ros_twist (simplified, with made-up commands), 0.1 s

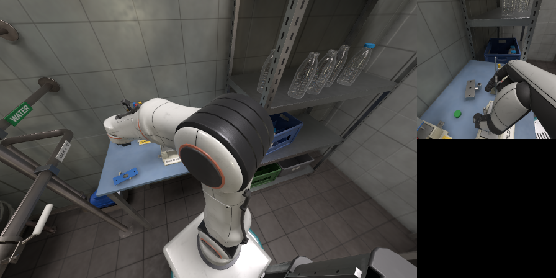R 573 -93 977, 59 -22 -78, -35 -94 0, 44, tips 22 23 176, 22 111 178, 9 64 88, -14 61 79, -31 59 72. Base. Camera 3 104 1461, 54 -46 -70, -65 -76 0

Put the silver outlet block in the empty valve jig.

twist: {linear: {x: 0.003, y: -0.004, z: -0.017}, angular: {x: 0.02, y: -0.02, z: 0.00}}
gripper: {position: 0.029}
thumb: {thumb_x: 0.003, thumb_y: -0.024, thumb_z: 0.006}
index: {index_x: 0.001, index_y: 0.019, index_z: 0.006}
middle: {middle_x: 0.000, middle_y: 0.000, middle_z: 0.000}
ring: {ring_x: 0.000, ring_y: 0.000, ring_z: 0.000}
little: {little_x: 0.000, little_y: 0.000, little_z: 0.000}
cmd_vel: {linear: {x: 0.000, y: 0.000}, angular: {z: 0.00}}
